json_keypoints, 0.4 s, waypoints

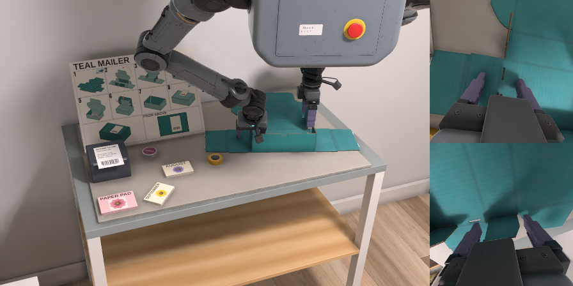R 465 -111 45, 0 -1 -100, 100 -3 0, 94. L 379 106 29, 51 -1 -86, -2 -100 0, 70. Base. Camera -1185 290 1016, 84 -3 -55, -4 -100 0
{"right": {"points": [465.2, -109.9, 164.7, 408.0, -109.2, 44.8, 522.0, -112.0, 44.6]}, "left": {"points": [318.1, 107.2, 132.3, 378.0, 60.5, 29.1, 380.0, 150.7, 28.9]}, "base": [0.0, 0.0, 0.000]}

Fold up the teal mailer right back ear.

{"right": {"points": [441.3, -110.0, 180.9, 384.0, -109.1, 61.0, 497.9, -111.6, 60.7]}, "left": {"points": [318.0, 107.9, 119.0, 378.3, 61.3, 15.9, 380.8, 151.4, 16.0]}, "base": [-0.1, 0.1, 0.000]}
